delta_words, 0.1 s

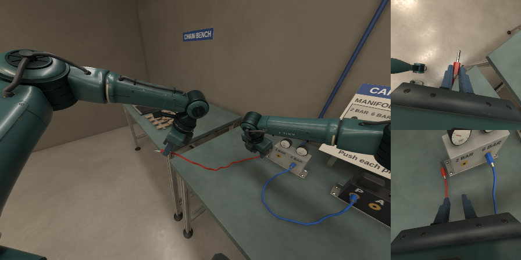R 285 393 444, 44 86 24, 48 0 -88, 28. L -101 306 359, -49 86 10, 18 -1 98, 14. Base. Camera 473, 0 52 85, 100 0 0

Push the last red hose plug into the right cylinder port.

R left 16 down 6 away 21 cw 2 L left 46 up 24 near 18 tipnear 1 cw 9 close 14 B500500500
